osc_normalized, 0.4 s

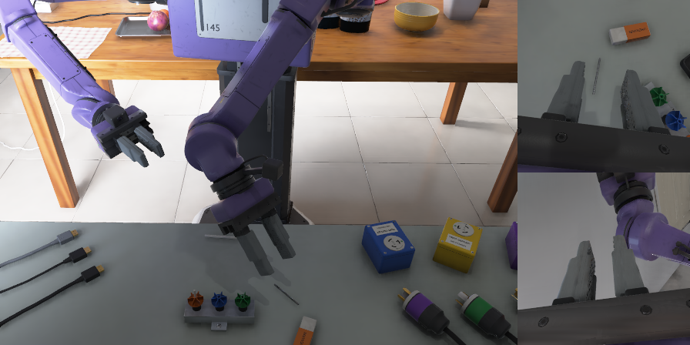R 531 -71 962, 62 78 3, -77 61 17, 22. L 648 170 871, 40 56 -72, 83 -56 3, 40. Camera 1129 232 1426, -77 -14 -62, -18 98 0

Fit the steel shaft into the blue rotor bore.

[0.000, 0.000, 0.000, 0.000, 0.000, 0.000, 0.53, -0.002, 0.010, -0.069, 0.024, 0.002, -0.020, 0.15]
